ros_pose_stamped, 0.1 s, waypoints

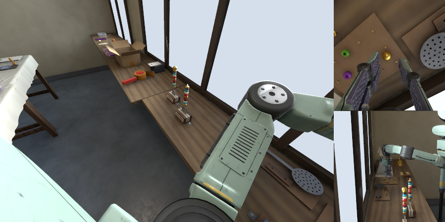R 533 -412 874, 0 1 -100, 92 38 1, 35. Base. Camera 228 40 1337, 64 36 -68, 49 -87 0
pose: {position: {x: 0.5329, y: -0.4123, z: 0.8737}, orientation: {x: -0.556, y: -0.831, z: -0.005, w: 0.003}}
gripper: {position: 0.0347}
base: {forward: 0.0000, left: 0.0000, turn_left: 0.000}

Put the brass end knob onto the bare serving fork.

pose: {position: {x: 0.5313, y: -0.4219, z: 0.8467}, orientation: {x: -0.556, y: -0.831, z: -0.002, w: -0.001}}
base: {forward: -0.0004, left: 0.0002, turn_left: 0.000}
